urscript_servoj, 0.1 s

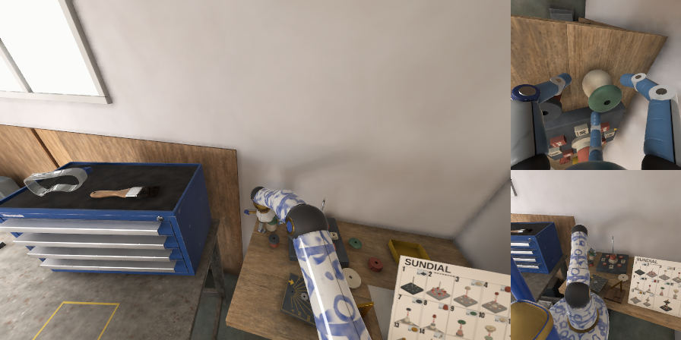R joints -22 58 12 65 -35 50 73, 659 246 56, 30 -15 -94, 86 -38 34, 81, tips 0 -49 146, 42 25 146, -42 24 147. Torso joints 575. Base. Camera 28 172 771, 82 19 -53, 23 -97 0
servoj([-0.3822, 1.0093, 0.2159, 1.1418, -0.6096, 0.8806, 1.2701])
rq_move(109)
set_thumb([0.000, -0.049, 0.146])
set_index([0.042, 0.025, 0.146])
set_middle([-0.042, 0.024, 0.147])
set_torso([0.575])
set_base([0.000, 0.000, 0.0000])

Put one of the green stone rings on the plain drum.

servoj([-0.3818, 1.0082, 0.2146, 1.1451, -0.6111, 0.8755, 1.2715])
rq_move(110)
set_thumb([0.000, -0.047, 0.146])
set_index([0.041, 0.024, 0.146])
set_middle([-0.041, 0.024, 0.147])
set_base([0.000, 0.000, -0.0004])
